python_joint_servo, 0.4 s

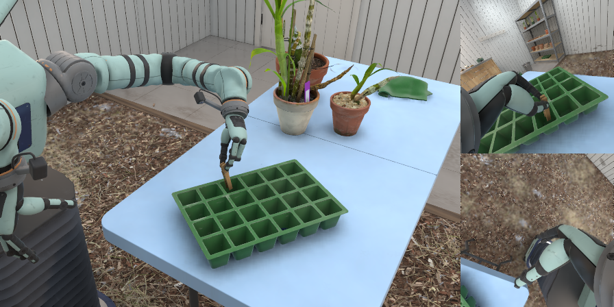R joints 99 58 -45 122 -127 137 -37, 451 -90 200, 17 62 -77, -21 -74 -64, 81, tips 13 -11 103, 18 89 104, 3 89 105. L joints 18 76 11 110 -88 66 154, 510 316 105, -3 -45 -89, -85 48 -22, 2, tips 16 -28 104, 14 -47 105, 6 -38 52. Torso joints 103. Camera 955 -357 683, -45 70 -56, 84 54 0
right.servo_j([1.723, 1.006, -0.784, 2.126, -2.213, 2.392, -0.648])
right.gripper.move(0.081)
right.move_thumb(0.013, -0.011, 0.103)
right.move_index(0.018, 0.089, 0.104)
right.move_middle(0.003, 0.089, 0.105)
left.servo_j([0.307, 1.335, 0.185, 1.911, -1.544, 1.153, 2.681])
left.gripper.move(0.002)
left.move_thumb(0.016, -0.028, 0.104)
left.move_index(0.014, -0.047, 0.105)
left.move_middle(0.006, -0.038, 0.052)
torso.move(0.103)

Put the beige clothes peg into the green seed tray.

left.servo_j([0.297, 1.288, 0.130, 1.890, -1.563, 1.109, 2.637])
left.gripper.move(0.000)
left.move_thumb(0.014, -0.034, 0.103)
left.move_index(0.015, -0.042, 0.102)
left.move_middle(0.005, -0.037, 0.053)
